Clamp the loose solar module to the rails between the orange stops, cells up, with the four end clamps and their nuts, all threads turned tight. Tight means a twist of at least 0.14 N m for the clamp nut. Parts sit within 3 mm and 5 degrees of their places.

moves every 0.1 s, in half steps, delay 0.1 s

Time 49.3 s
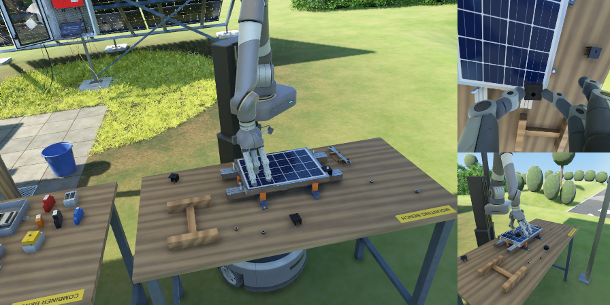C531 R504681519504600496527495404031t500471675i530594676m500525678r470603673e520527572

R450516495500510502500
R470510497500506502500
hold
hold
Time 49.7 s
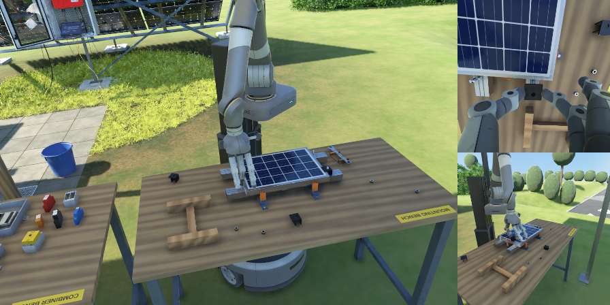C531 R494684518503600497520497402031t500471675i530594676m500525678r470603673e515530566

hold
hold
R500514500
R502526500500502502500
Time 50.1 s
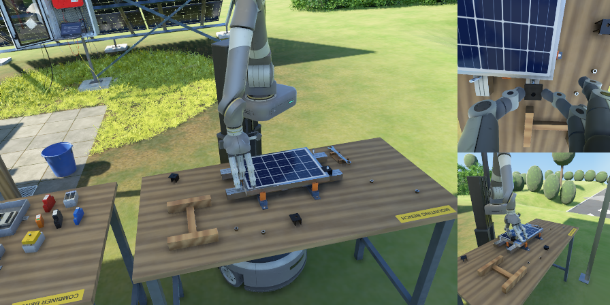C531 R494684518503600497520496402031t500471675i530594676m500525678r470603673e515530566

R501528498
R502526500
R502522500
R502518501
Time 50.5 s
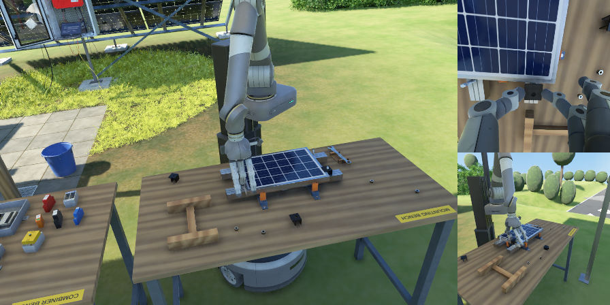C531 R495691518502600497519497402031t500471675i530594676m500525678r470603673e514534560

R500512500
R500510502
R500508500
R500508500
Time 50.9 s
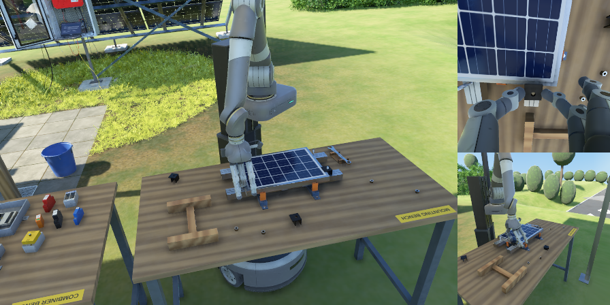C531 R495693518502600497519497402031t500471675i530594676m500525678r470603673e513535558

hold
hold
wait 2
R500504500502502500500
R500508500503502497500t500505499m500492498r500504498
